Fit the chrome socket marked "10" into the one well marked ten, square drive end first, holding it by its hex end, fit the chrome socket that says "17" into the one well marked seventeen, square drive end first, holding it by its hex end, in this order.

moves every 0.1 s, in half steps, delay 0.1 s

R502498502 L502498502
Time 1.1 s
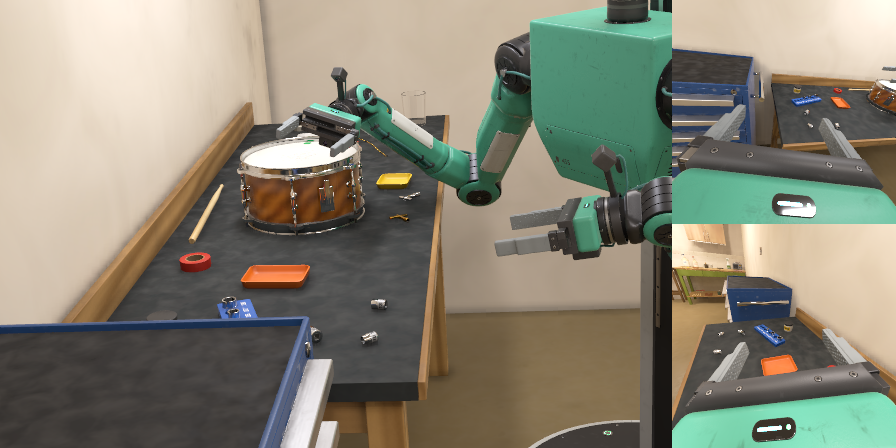C518 R473632778453511413414474543110e565682861 L548628614406519529530505595110e661680628

R502494502 L502494500
R502482500e498484500 L502482500e498484500
R502466500e500466498 L502466500e498466500
R502452500e498454500 L502450502e498454498
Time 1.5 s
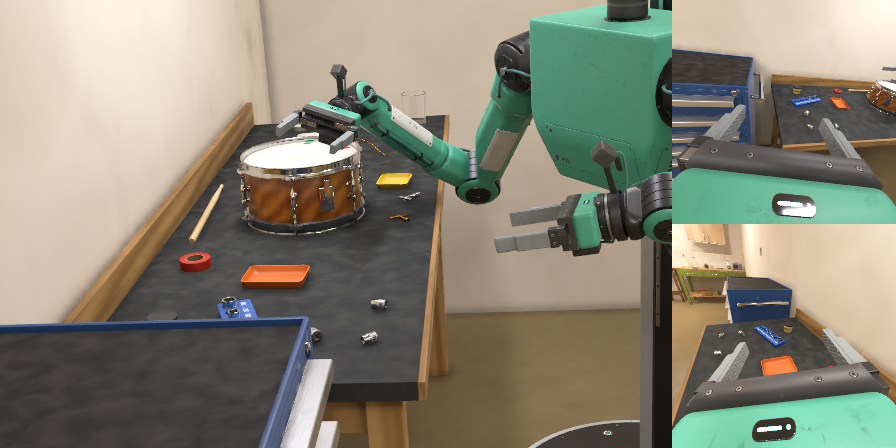C518 R473630778453511413414474543110e564681861 L548626614406519529530505595110e661679628

R502444502e492452503 L502442502e497450492
R502446502e492454503 L502446502e497452494
R502456502e498458500 L502456502e500458500
R502458500e500458500 L502460502e500460502
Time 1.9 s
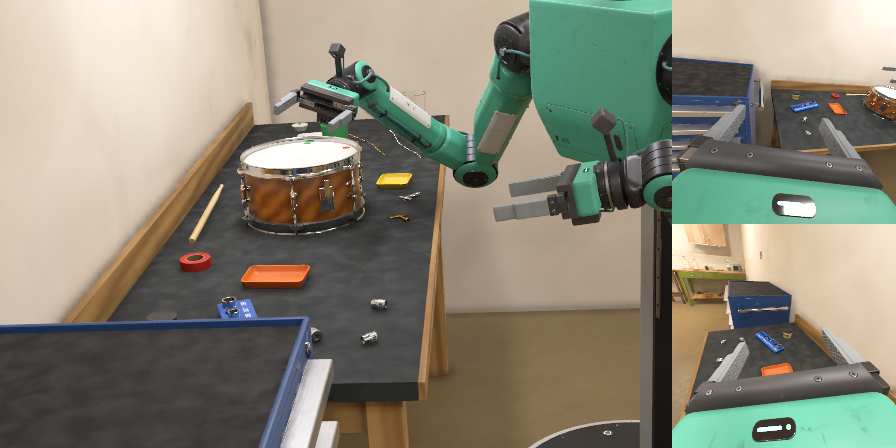C518 R473620778453511413414474543110e563671861 L548616614406519529530505595110e661669627

R502456500e500458500 L502458500e498458502
R502456502e500456498 L502456500e498456500
R502458502e502458498 L502458500e500458502
R502466502e506462495 L502466502e503462508
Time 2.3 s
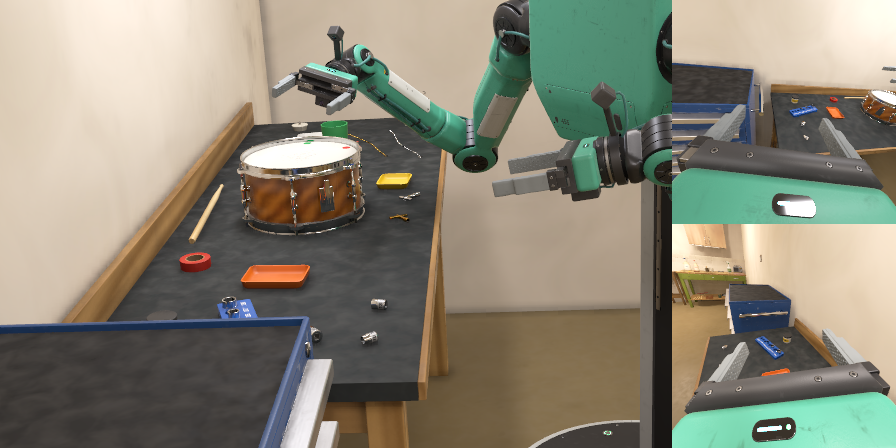C518 R473610778453511413414474543110e563662861 L548606614406519529530505595110e661660627

R502482500e506476497 L502482502e501478508
hold
hold
hold
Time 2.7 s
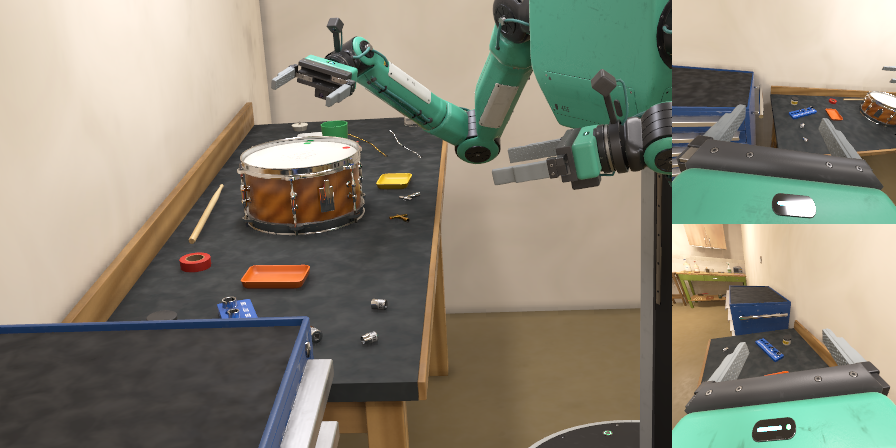C518 R473607778453511413414474543110e565657861 L548604614406519529530505595110e661655629

hold
L497518506497490488460
L489540513496480476460
L482552522495476470460
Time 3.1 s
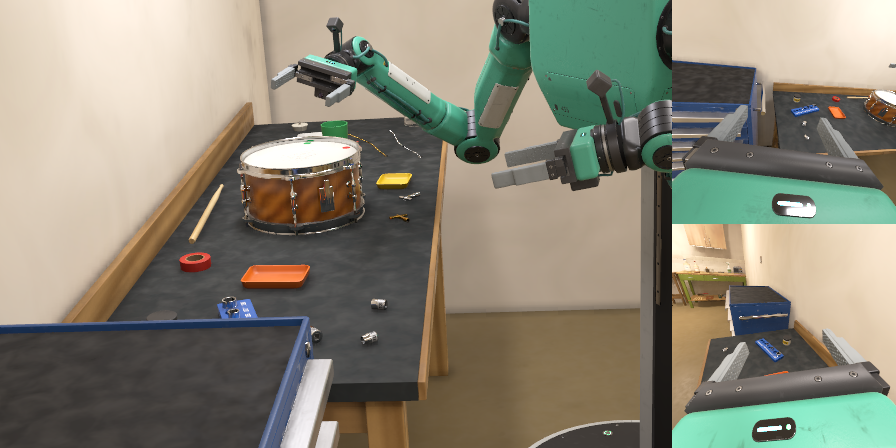C518 R473607778453511413414474543110e565657861 L547606615406524524526504597093e662655628

L478554526495474470460
L473554529495474470469
L469552531495474470500e457500492
L463552536495474470500e437506496
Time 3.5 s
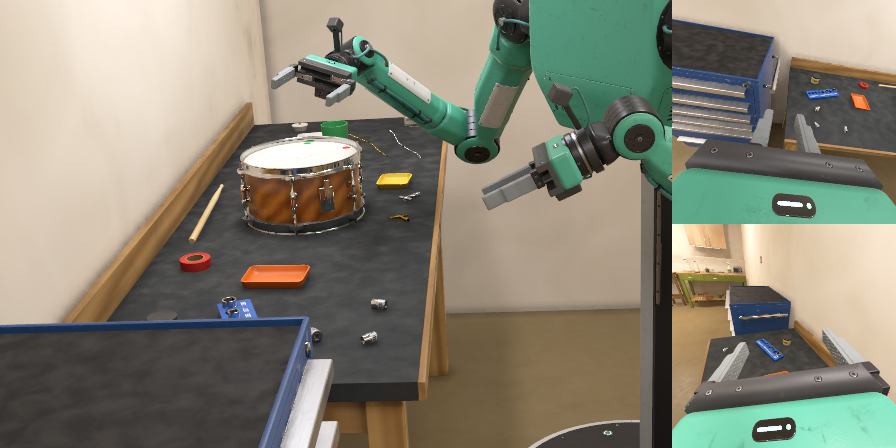C518 R473607778453511413414474543110e565657861 L542617619410542508510504599033e662653625

R502498502 L462550540495472470500e424508501
L458550542497472470500e412508507
L456550546499474470500e403508513
L454552549499476468500e395506520
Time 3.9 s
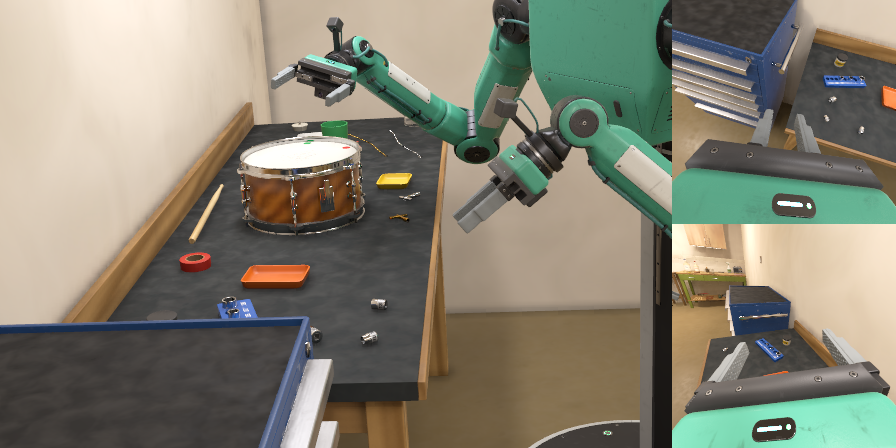C518 R473607778453511413414474543110e565657861 L533629628423563488489507599033e648654626

L452552549499478468500e396492510
L451552551503478468500e404466487
L451552551505480465500e407446475
L453552551507482465500e405438477
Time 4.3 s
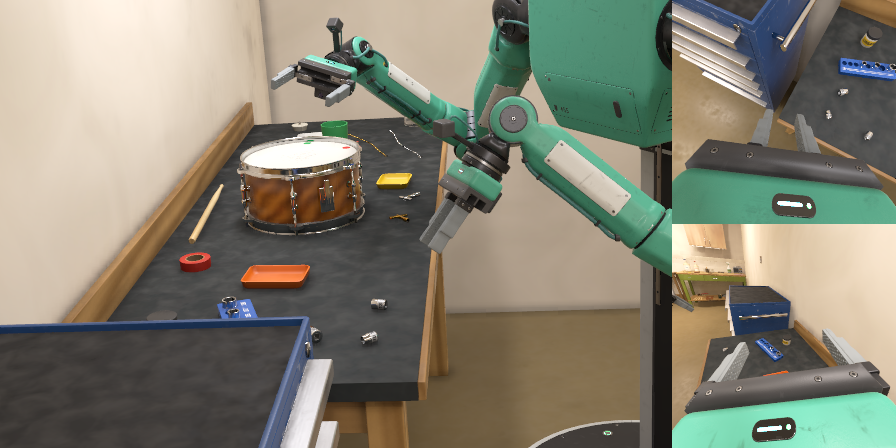C518 R473607778453511413414474543110e565657861 L522641638443579477475510596033e627652627

L453552551509482465500e406438485
L452552549513484465500e407438495
L452552549515486466500e412440503
L456552546517488466500e417446512
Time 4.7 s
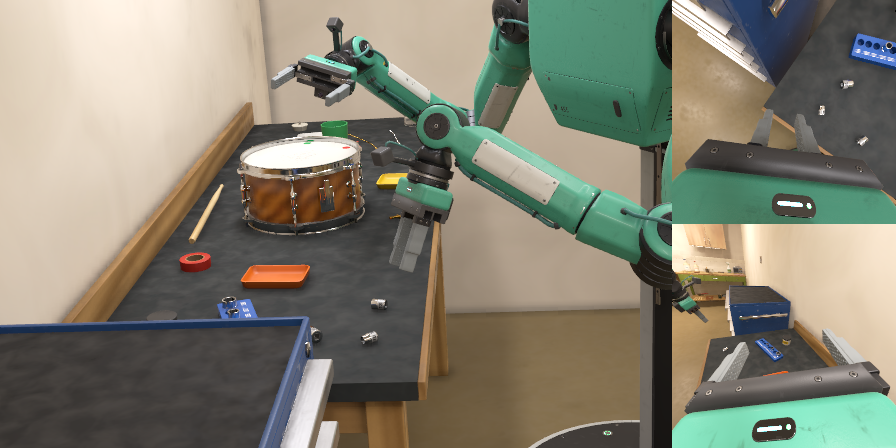C518 R473607778453511413414474543110e565657861 L511652648468592477465512593033e607639624

L458552544517488466500e420452522
L460552542519488468500e424456527
L461552538521488468500e431470539
L465550534523490470500
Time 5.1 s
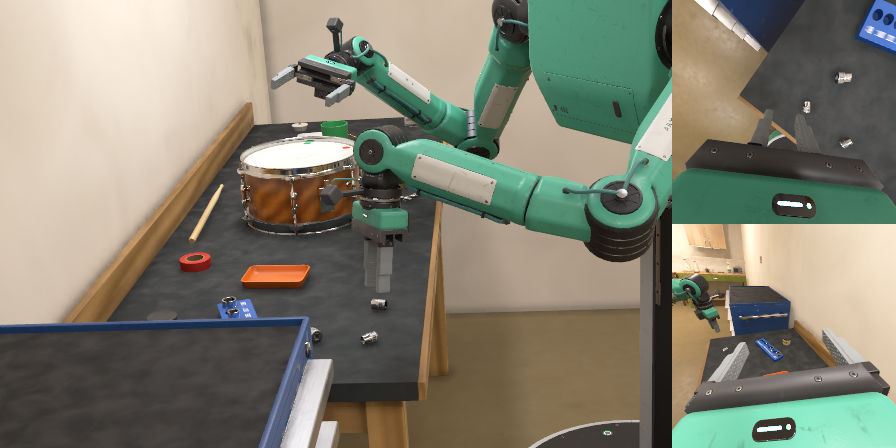C518 R473607779453511413414474543110e565657861 L502664657493599487459509591033e591629628

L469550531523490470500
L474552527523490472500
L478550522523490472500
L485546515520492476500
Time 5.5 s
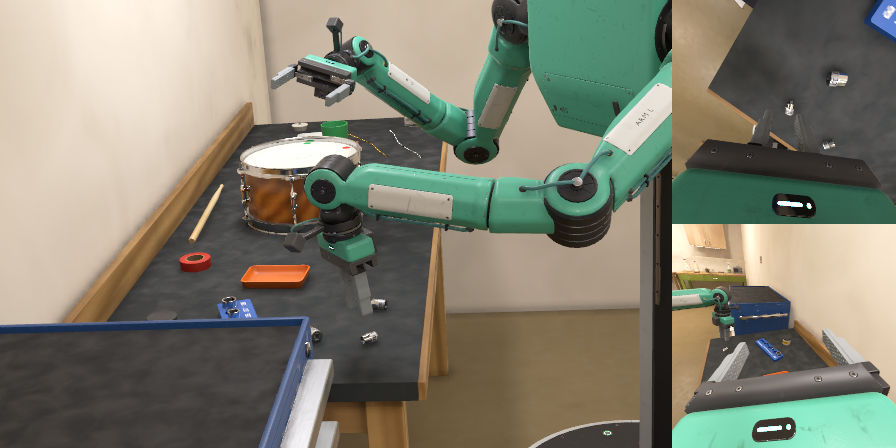C518 R473607779453511413414474543110e565657861 L495675664516599504454504589033e578627640

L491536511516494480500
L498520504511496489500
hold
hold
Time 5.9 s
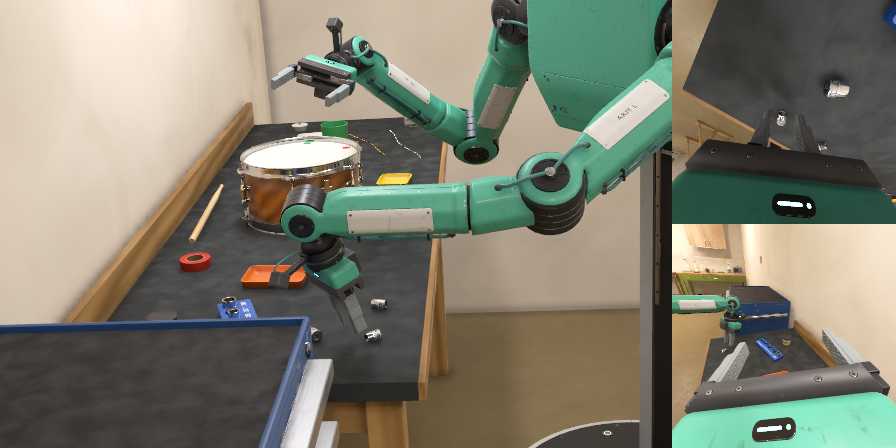C518 R473607779453511413414474543110e565657861 L493682666528595516450500587033e570625650

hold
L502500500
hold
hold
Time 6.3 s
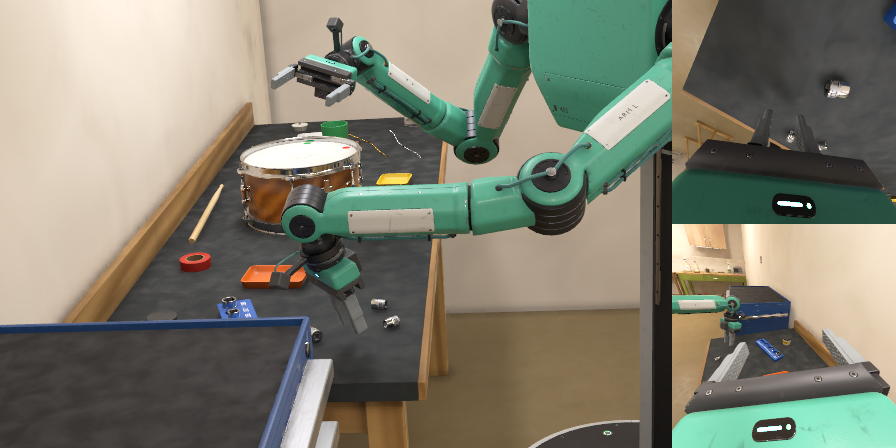C518 R473607779453511413414474543110e565657861 L493682666528595515450500587033e571625649

hold
L515492515500498500500
L527486530500494500500
L538488543500494500500
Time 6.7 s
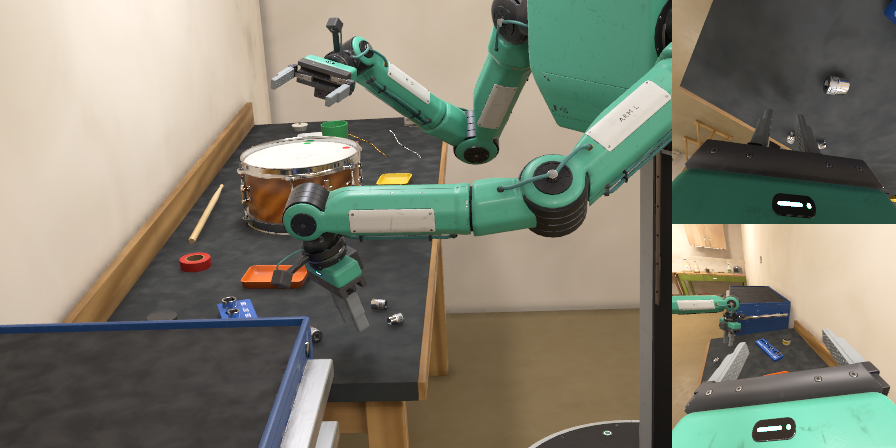C518 R473607778453511413414474543110e565657861 L495681668528595516449501586033e571626649

L541494546500494500500e522516482
L539502546e518506480
L534504539500496500500e512498481
L527508534502494500500e509506491
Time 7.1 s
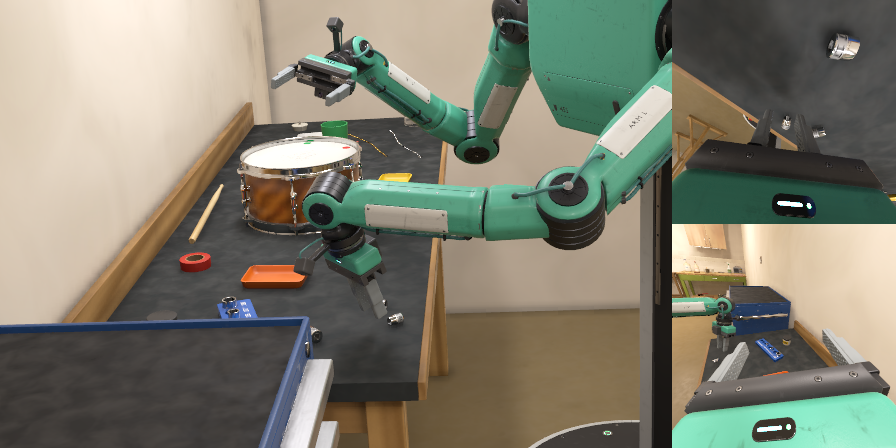C518 R473607779453511413414474543110e565657861 L502681677527595516446501584033e576630645

L522508524502494498500
L513506513
hold
hold
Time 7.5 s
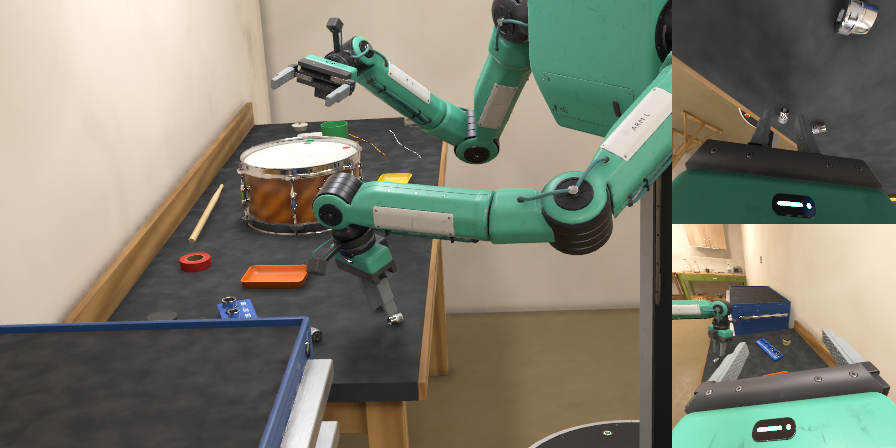C518 R473607778453511413414474543110e565657861 L505683681527595517444501583033e579631643

hold
L504498500
L504500502
L509512505500500502500
L513524509
L513528507
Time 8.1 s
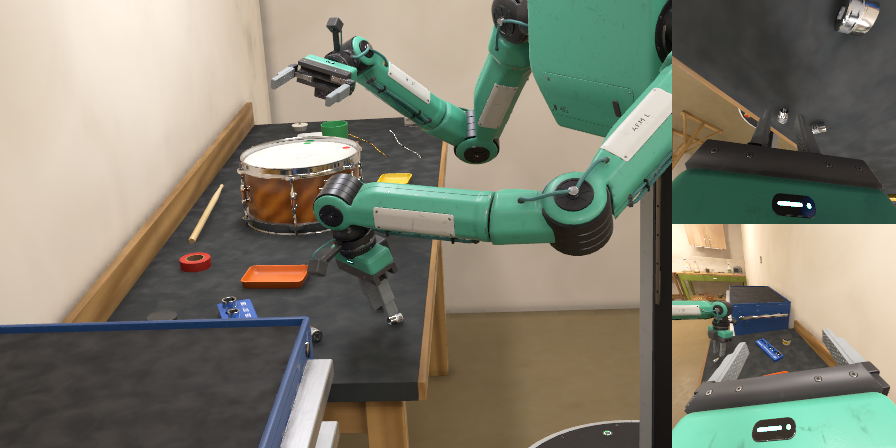C518 R473607779453511413414474543110e565657861 L506684682527595517444501583033e579632643

L511522505
L506516503
L504510502
L504504500
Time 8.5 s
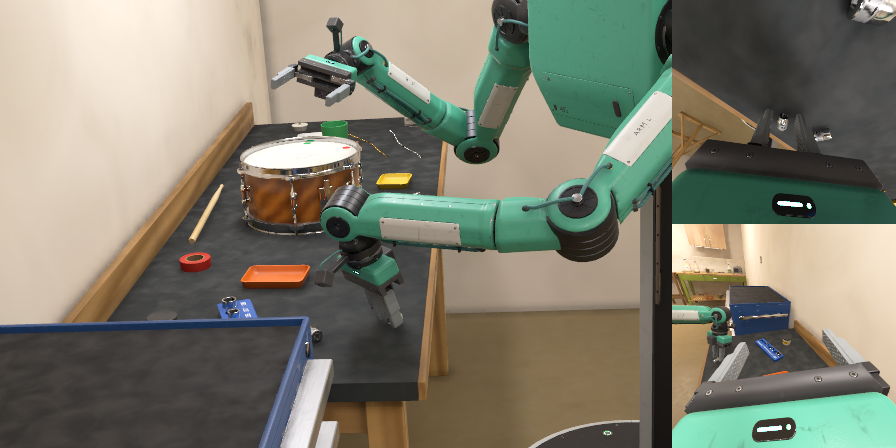C518 R473607778453511413414474543110e565657861 L508689683527595517444501583033e581634644

hold
hold
L502498500500500500482
hold
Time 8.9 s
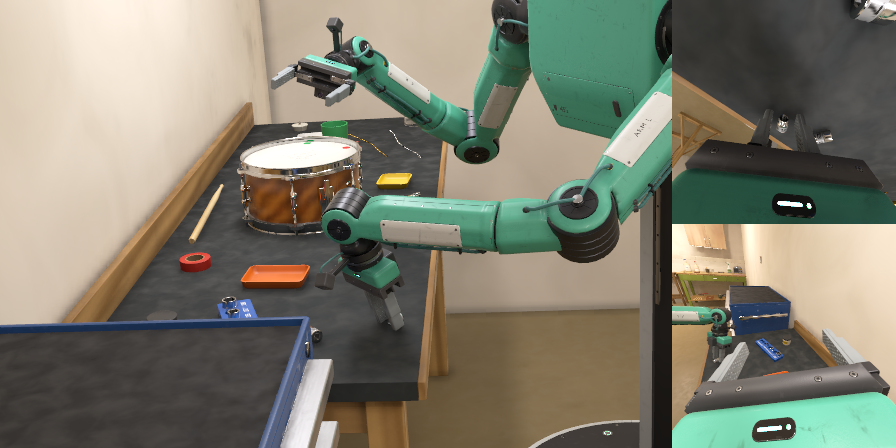C518 R473607778453511413414474543110e565657861 L508690683527595517444501583033e581635644

hold
L502498500500500500497
L502496500
L502486500
L504470500
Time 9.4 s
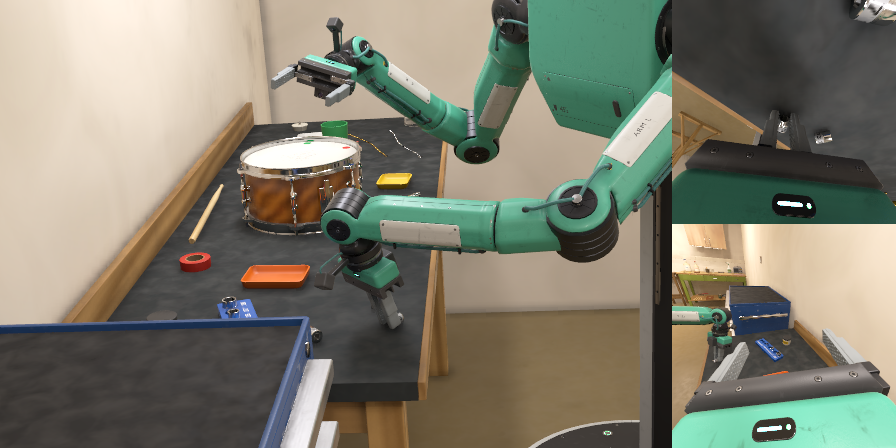C518 R473607778453511413414474543110e565657861 L508690683527595517444501583016e581635644

L504448498
L504438498e490462477
L504454500e490464479
hold
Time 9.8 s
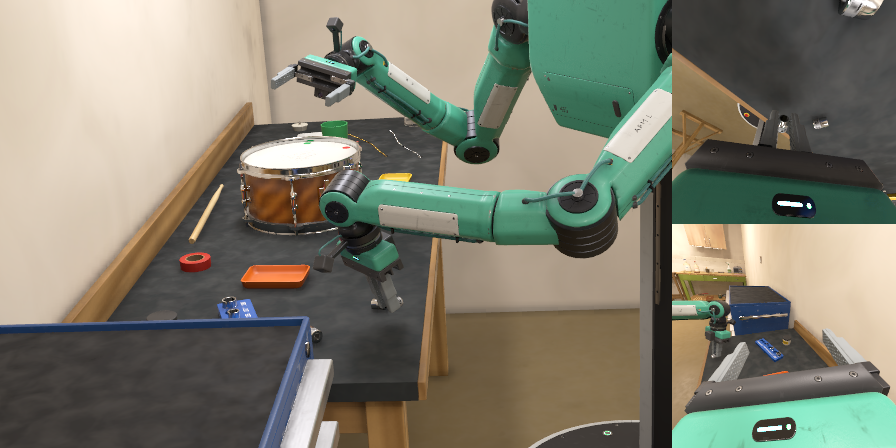C518 R473607778453511413414474543110e565657861 L508681683527595517444501583016e580631641

L502498500
hold
L502496500500502502500
L496490498495504515500
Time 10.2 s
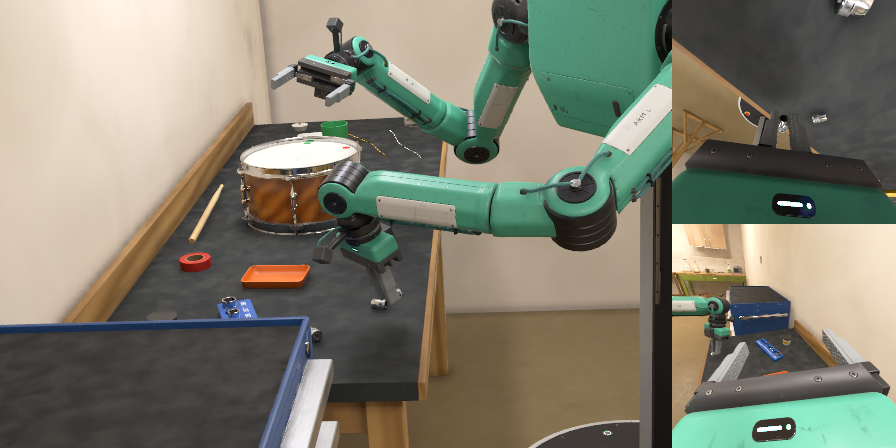C518 R473607778453511413414474543110e565657861 L508679683527595517444501583016e579628640

L490486497489506527500
L482482496485508534500
L476482496485510536500
L469484495485512536500
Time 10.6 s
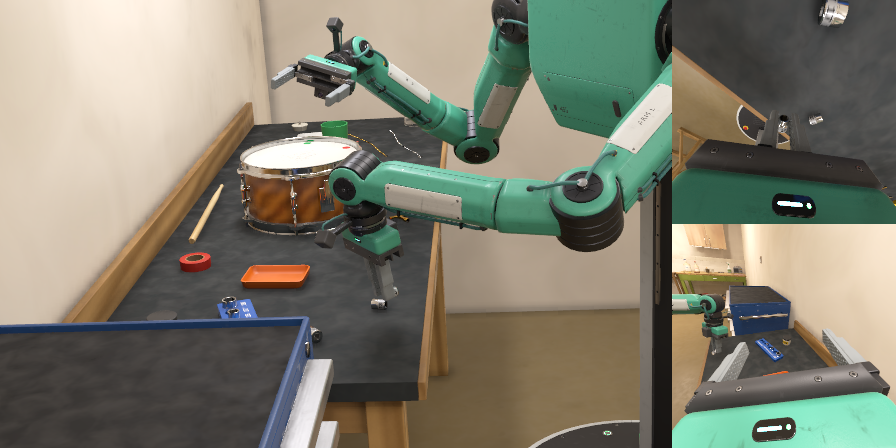C518 R473607778453511413414474543110e565657861 L505676683512599510448498585016e581627636

L465486493485512536500
L459486492485510536500
L457488492487512535500
L453490492487512535500
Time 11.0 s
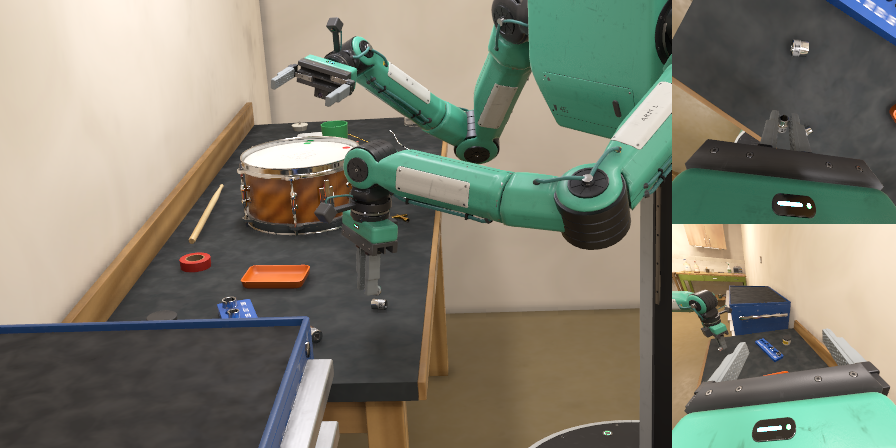C518 R473607778453511413414474543110e565657861 L497674682487599499456495590016e583626633

L451492493487514535500
L447492493489514535500
L447492491489516533500
L445494491489516533500
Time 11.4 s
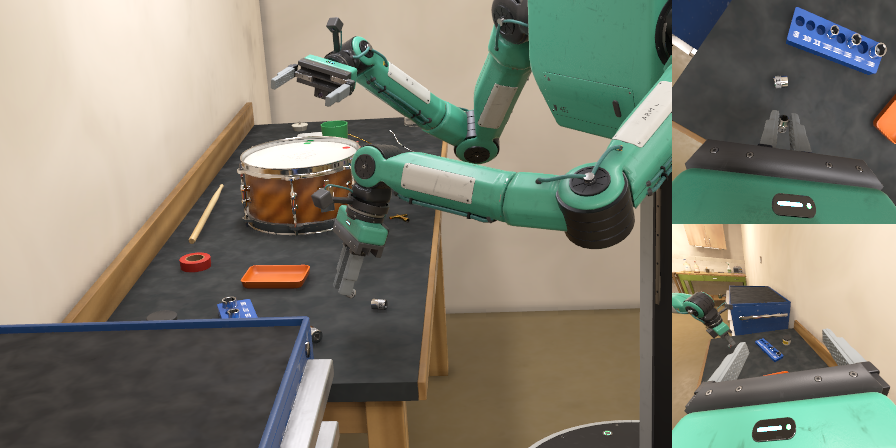C518 R473607779453511413414474543110e565657861 L486672680463592493466494594016e583625632

L445494491491518535500
L445496491493520535500
L445498489493522533500
L445498489495524531500
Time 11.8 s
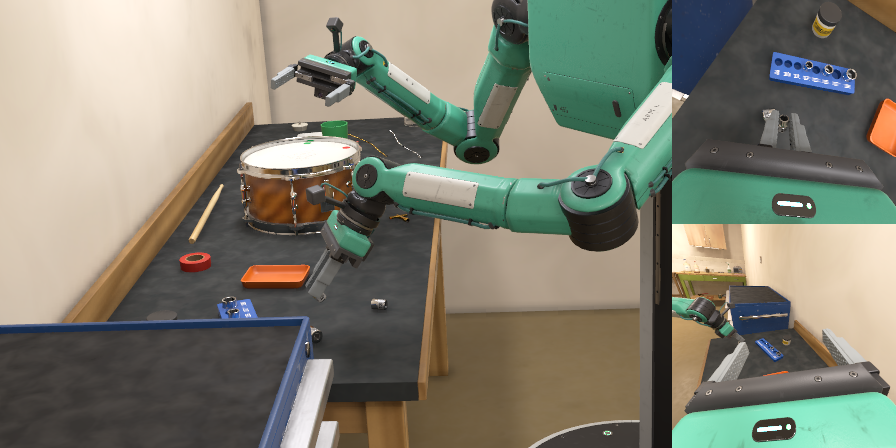C518 R473607779453511413414474543110e565657861 L474671678441580493480494598016e584626632

L445498489497524530500
L447498491499526530500
L449500493499528528500
L453502492500530524500
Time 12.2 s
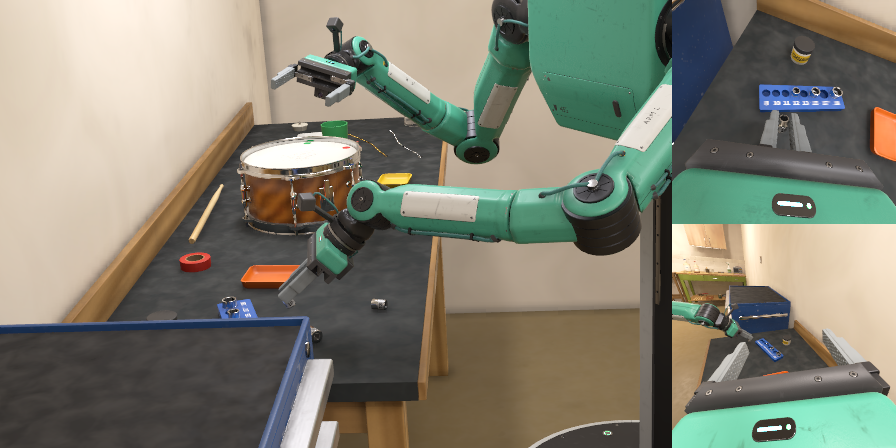C518 R473607778453511413414474543110e565657861 L464672676426568501497495600016e585628632

L455504492502532524500
L461504494504530522500
L470504497504528520500e462438498
L476506504504524516500e444404503
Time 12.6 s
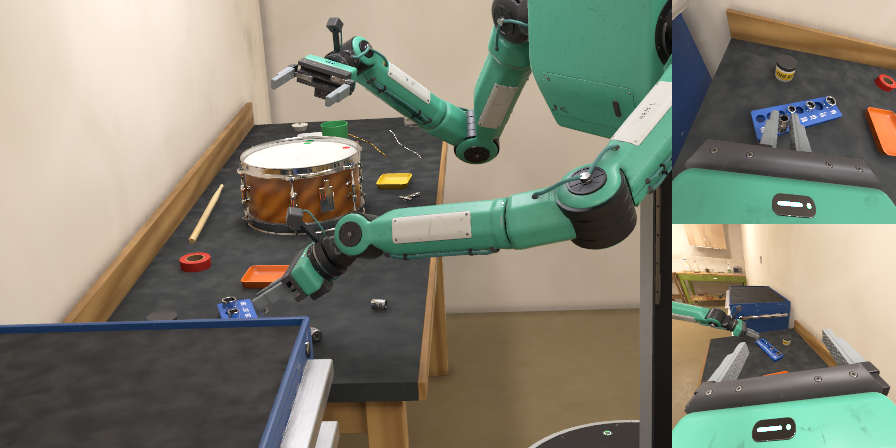C518 R473607778453511413414474543110e565657861 L452673675418553521522496597016e583624632

L486504497503516512500
L491502489501510508500
L494500484501510506500e438400540
L495498490501510506500e450432543
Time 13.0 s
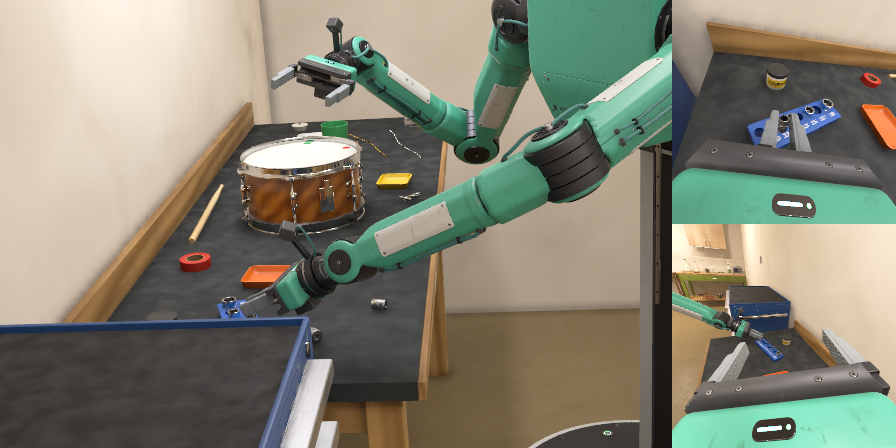C518 R473607779453511413414474543110e565657861 L448674675416544533535497594016e572605634

L495500494501512508500e469474537
L492508499503518512500e480516538
L488508499506524518500e480546546
L494510501505520514500e490546537
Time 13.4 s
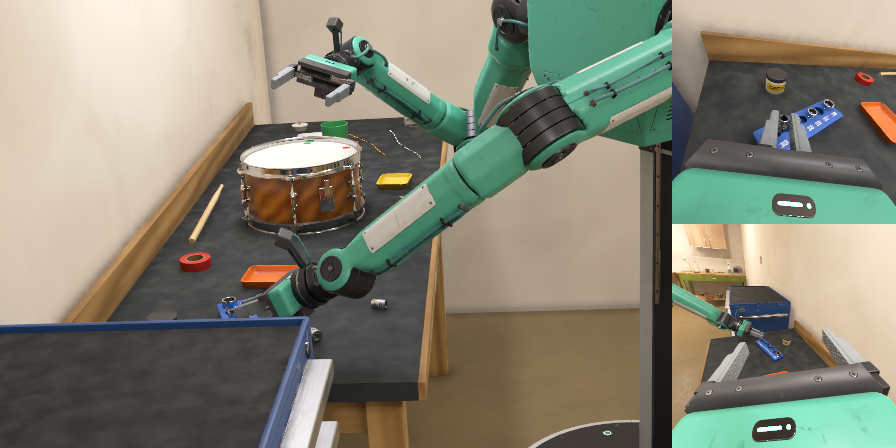C518 R473607779453511413414474543110e565657861 L446674673417539539542498591016e565598641

hold
hold
L504498500
hold
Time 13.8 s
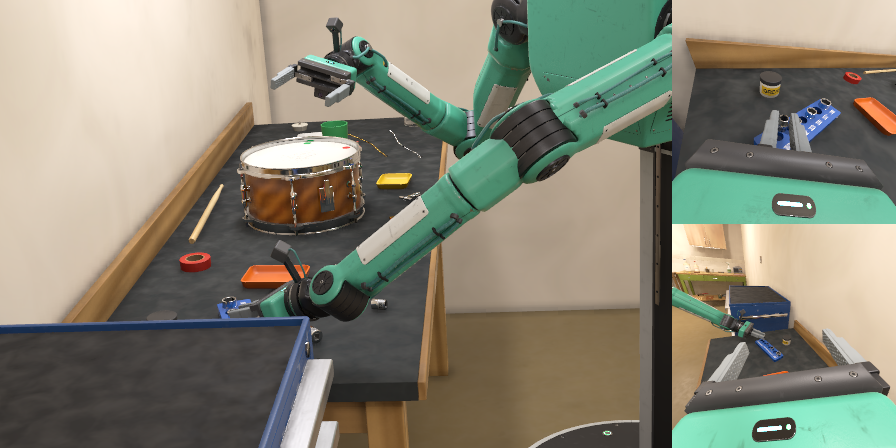C518 R473607779453511413414474543110e565657861 L444676673419532550552499585016e564603645

hold
L504500498498500502500
L504504496
L504506496e504522504
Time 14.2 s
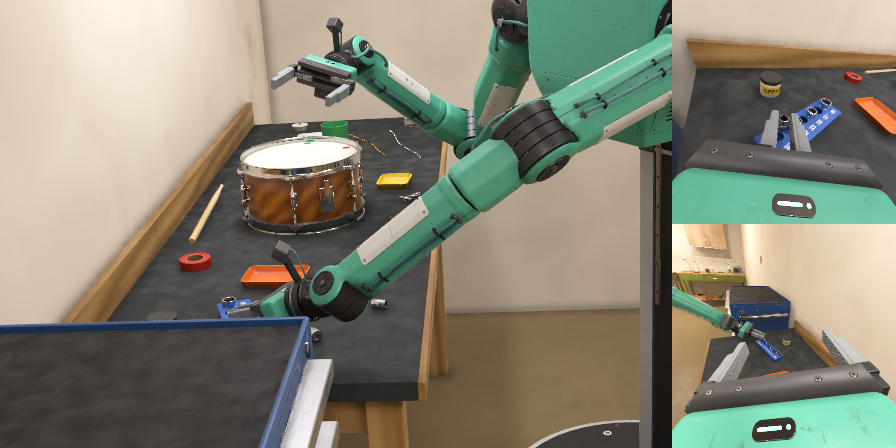C518 R473607779453511413414474543110e565657861 L444676673419532549552500585016e564603645

L504508500
L504510498
L504506500500500502500
L504508502e501522510
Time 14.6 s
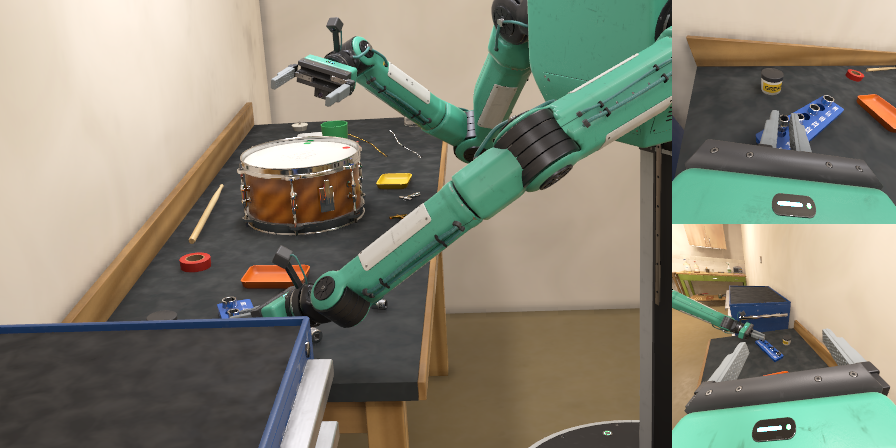C518 R473607778453511413414474543110e565657861 L444678673419532549552501585016e565607645

L504508500e505524508
L504508498
L504506498
L504508502
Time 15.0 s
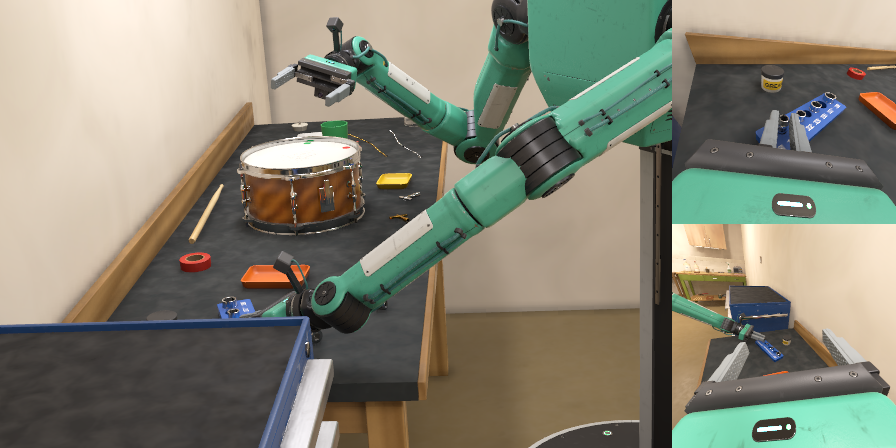C518 R473607779453511413414474543110e565657861 L444680673419531549552501585016e566610646

L502508500
L502508500
L504508500
hold
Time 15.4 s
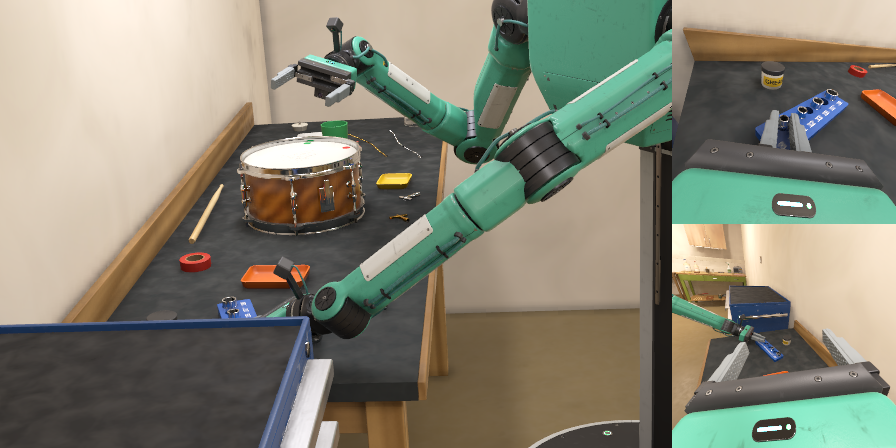C518 R473607779453511413414474543110e565657861 L444683673419531549552501585016e565612648

hold
hold
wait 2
L506496499
L506494499
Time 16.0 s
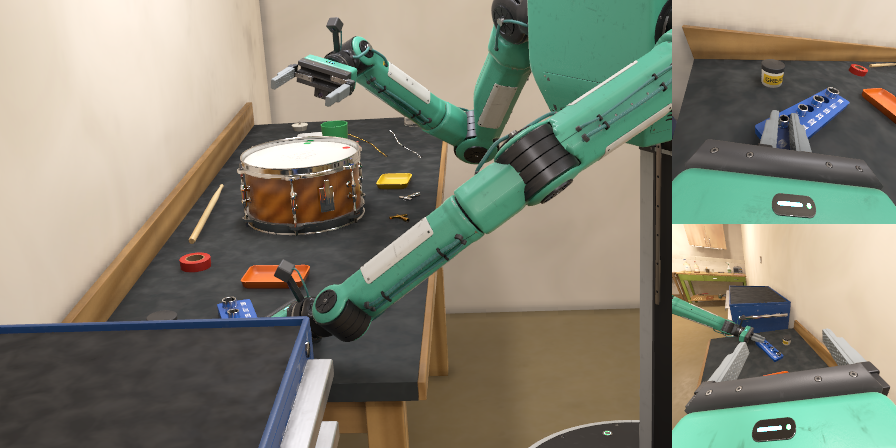C518 R473607778453511413414474543110e565657861 L444684673419531549552501585016e565613649

hold
L504496500
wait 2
L504498500500500500506
hold
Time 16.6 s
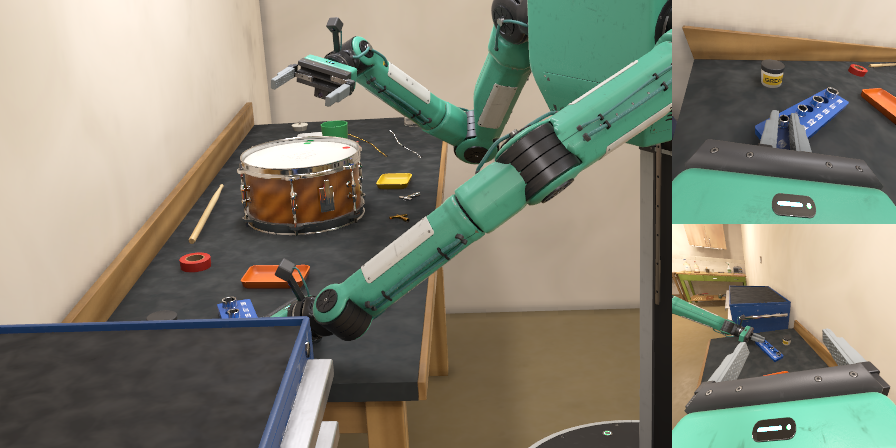C518 R473607779453511413414474543110e565657861 L444684673419531549552501585016e565612648

hold
hold
R504506496503504494460 L504482500
R503518490508512481460 L504456500
R502528482509518471460 L504426498
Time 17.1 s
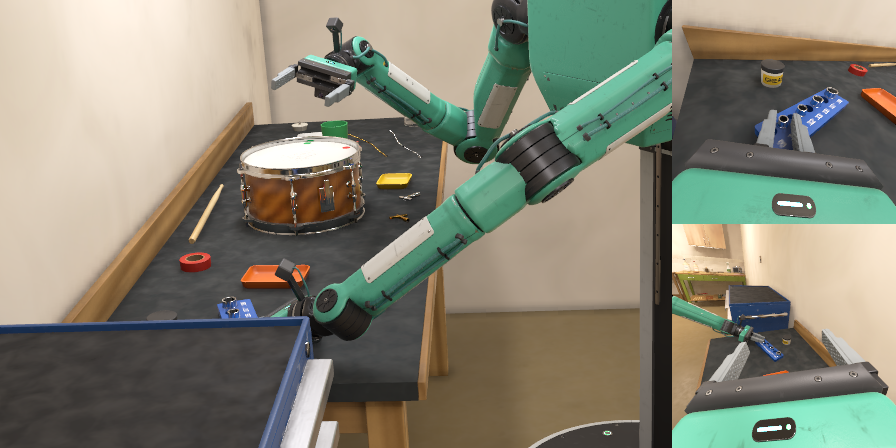C518 R473608778452513413414476544097e565657861 L445683673419531549552501585022e566612647

R504532476509522467464 L506404499
R503532472509522467500 L506392497498500498538
R503530468509524469500 L506386497496498496500
R501532466507524469500 L511388489495494494500
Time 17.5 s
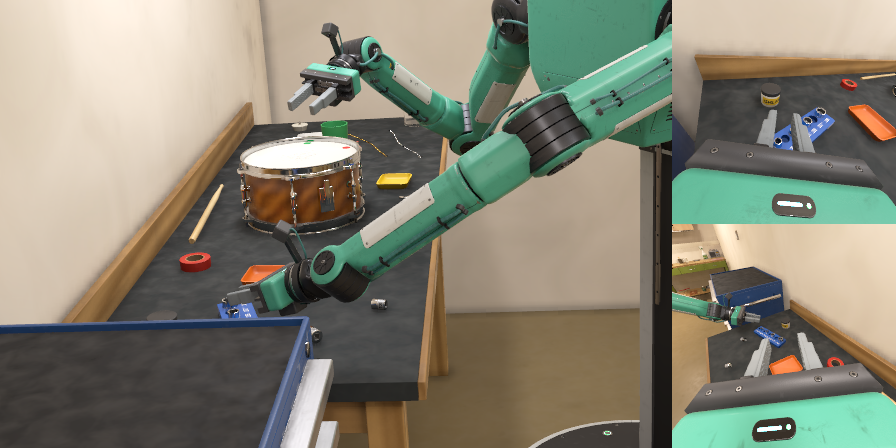C518 R473615773445530422417491555039e561653864 L445665672419532549552501586031e567597637

R502532460505526469500e452510462 L520392478493492493500
R504532455505526469500e447516449 L530404461491492491500
R503532451505528471500 L543422444489490489500
R503532449503528472500 L548448435489488489500
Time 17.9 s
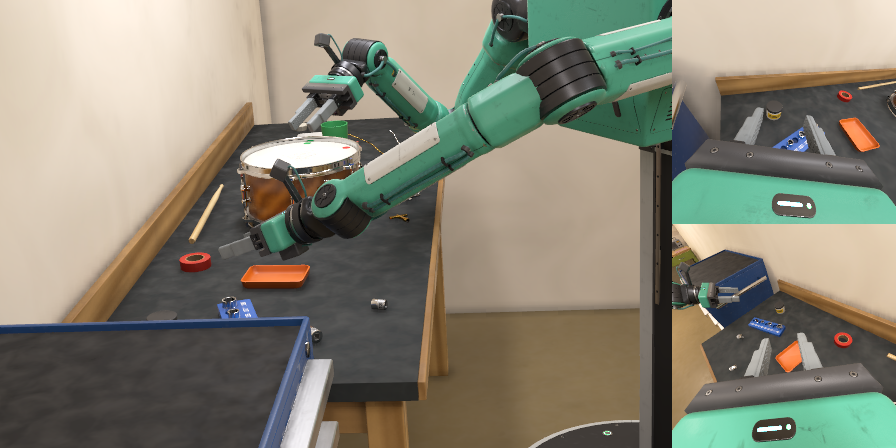C518 R473622766440546434428506569039e552655857 L448643668418538543547503588060e572576628

R503532445501528472500 L546474437489488489500
R503534445501528472500 L539494448489488489500
R503534443501530472500 L532498459487486489500
R502532440499530472500 L523498472489488491500
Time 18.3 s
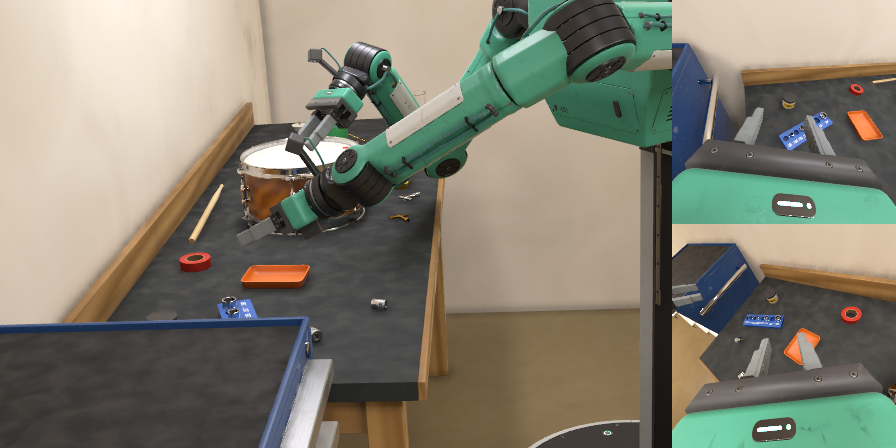C518 R473630755439559448446518583039e542659842 L457636656418548532539507592060e580562622

R504532437497528472500e458506420
R504532437497528472500e450488443
R502532438497528474500e445478453 L502500502
R502530438495528474500e447476453
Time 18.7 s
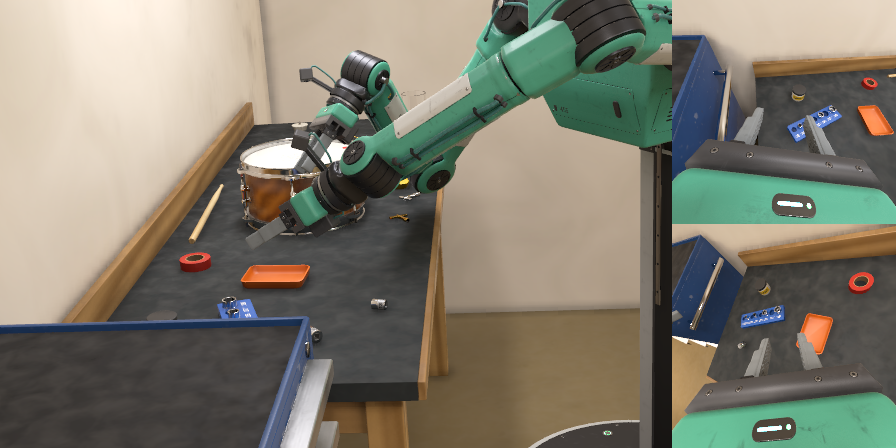C518 R473637742442571460470527591039e533660826 L459636652419552525535510593060e582559621

R502532436493528473500e453476450
R502530436493528471500e457474450
R504532435493526471500e459474450
R504532435493526471500e461474452
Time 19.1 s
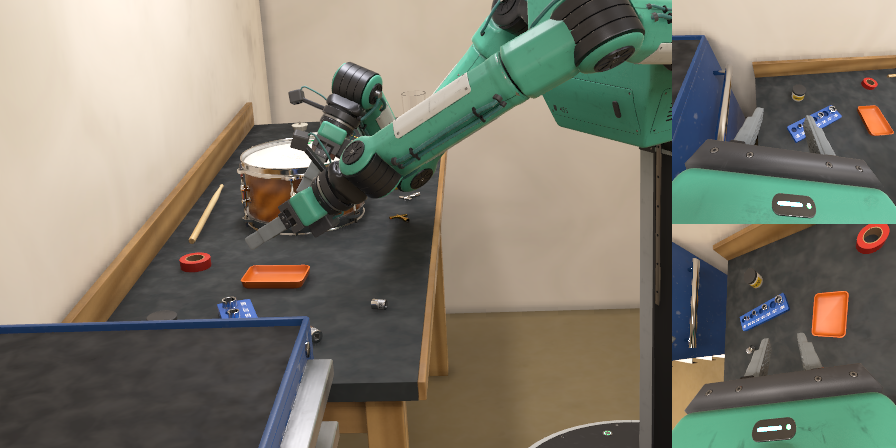C518 R472644728450580468496534594039e523655816 L459636652419552525535510593060e582559621

R502532438491526471500e465474453
R502530438491524469500e468472457
R502532438489522469500e470472461
R502532440489522469500e472472463
